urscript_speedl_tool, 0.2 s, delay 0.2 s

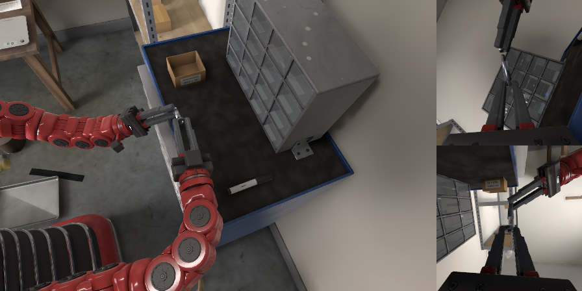R -45 529 308, -25 10 96, -96 -14 -23, 16. L -79 586 379, 88 -47 5, 45 82 -34, 12. Camera 699, 7 90 43, 100 -8 0

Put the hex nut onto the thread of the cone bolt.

speedl(in_tool([0.001, 0.007, 0.013, 0.05, 0.05, -0.03]), a=5) # right
rq_move(255) # right
speedl(in_tool([0.000, 0.000, 0.000, 0.00, 0.00, 0.00]), a=5) # left
rq_move(255) # left
